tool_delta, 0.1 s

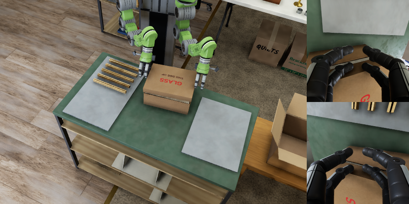R -10 1338 1233, -10 90 -43, 26 44 86, 16, tips 19 -16 146, 18 16 146, -18 16 147, -18 -16 146. L 319 1325 1140, -9 90 -43, -27 -44 -86, 16, tips 18 16 147, 18 -16 147, -18 -16 146, -18 16 146. Base. Camera 1482, 3 79 61, 100 -3 0

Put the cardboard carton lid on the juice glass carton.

R497501500500500501501t500500500i500500500m500499500r500500500 L497501501499500500500i500500500m500500500r500500500 B500500500
